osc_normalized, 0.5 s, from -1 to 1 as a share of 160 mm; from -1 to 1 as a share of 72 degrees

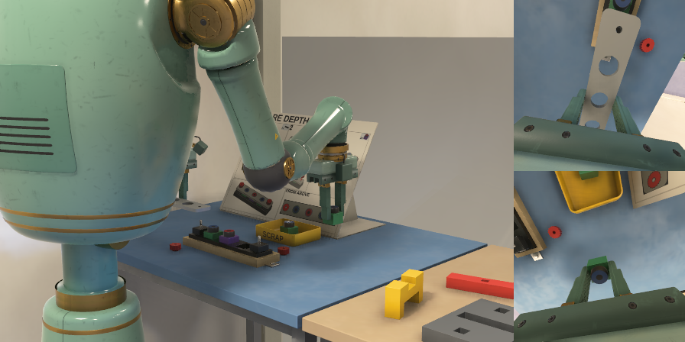R 461 -314 96, 1 -1 -100, 89 -46 1, 31. L 474 88 91, -1 0 -100, -92 40 1, 45. Base. Camera -1105 -790 496, 91 38 -18, 38 -92 -1

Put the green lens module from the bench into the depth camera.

[-0.343, 0.645, -0.001, 0.001, -0.003, 0.032, 1.00, 0.000, 0.000, 0.000, 0.000, 0.000, 0.000, 0.36, 0.000, 0.000, 0.000]
